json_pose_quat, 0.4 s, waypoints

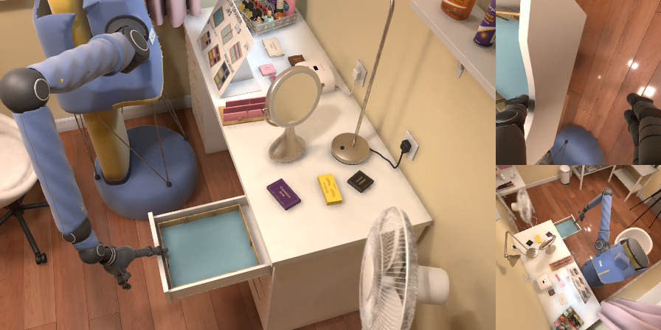R 63 -874 27, 46 19 -87, -80 -34 -50, 152, tips 0 -91 177, 15 90 178, -15 90 178. Base. Camera 291 -1694 1558, 10 62 -77, 99 -14 2
{"arm": {"position": [0.063, -0.874, 0.027], "rotation": [0.215, -0.804, 0.535, -0.145], "gripper": 0.152, "thumb": [0.000, -0.091, 0.177], "index": [0.015, 0.090, 0.178], "middle": [-0.015, 0.090, 0.178]}, "base": [0.000, 0.000, 0.000]}

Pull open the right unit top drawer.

{"arm": {"position": [0.040, -0.878, 0.041], "rotation": [0.214, -0.805, 0.534, -0.143], "thumb": [0.000, -0.089, 0.177]}}
